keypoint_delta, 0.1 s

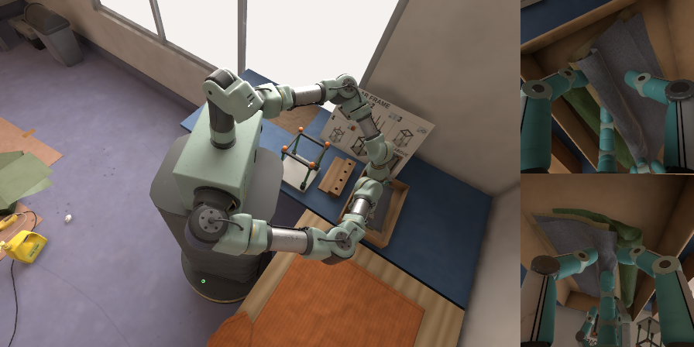R 511 1015 473, 32 94 12, -45 4 89, 26, tips 0 -21 147, 18 10 146, -18 10 146. L 601 1014 608, 34 94 -3, 84 -32 -44, 46, tips 0 31 147, 26 -15 146, -27 -16 147. Base. Camera 1875, 6 85 53, 100 -7 0

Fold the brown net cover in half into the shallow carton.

R500500500502500496498500504t500501500i500500500m500500500 L497500502503498497496501501t500501500i501499500m500500500 B500500500
